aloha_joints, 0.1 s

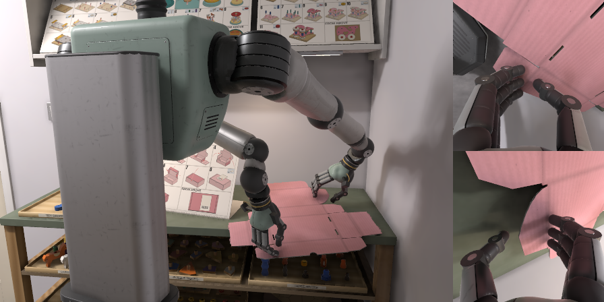R joints 73 17 -132 13 -22 65 20, 722 -282 52, 10 54 -84, -41 79 46, 64, tips 0 -42 145, 23 40 147, 0 40 147, -23 40 147. L joints 68 -15 -113 86 -63 -39 -23, 351 -192 1, 28 -18 -94, 81 -49 33, 13, tips 0 17 145, 23 -14 146, 0 -15 147, -23 -15 146. Torso joints 860. Base. Camera -631 -469 508, 90 39 -21, 40 -92 -2
[1.181, -0.267, -1.978, 1.502, -1.101, -0.676, -0.401, 0.11, 0.000, 0.017, 0.145, 0.023, -0.014, 0.146, 0.000, -0.015, 0.147, -0.023, -0.015, 0.146, 1.266, 0.301, -2.307, 0.225, -0.383, 1.142, 0.340, 0.50, 0.000, -0.042, 0.145, 0.023, 0.040, 0.147, 0.000, 0.040, 0.147, -0.023, 0.040, 0.147, 0.860, 0.000, 0.000, 0.000]

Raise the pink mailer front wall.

[1.181, -0.266, -1.979, 1.502, -1.099, -0.676, -0.402, 0.11, 0.000, 0.017, 0.145, 0.023, -0.016, 0.147, 0.000, -0.015, 0.147, -0.023, -0.016, 0.146, 1.269, 0.295, -2.323, 0.237, -0.370, 1.152, 0.334, 0.51, 0.000, -0.042, 0.145, 0.023, 0.040, 0.146, 0.000, 0.039, 0.147, -0.023, 0.039, 0.147, 0.860, 0.000, 0.000, 0.000]
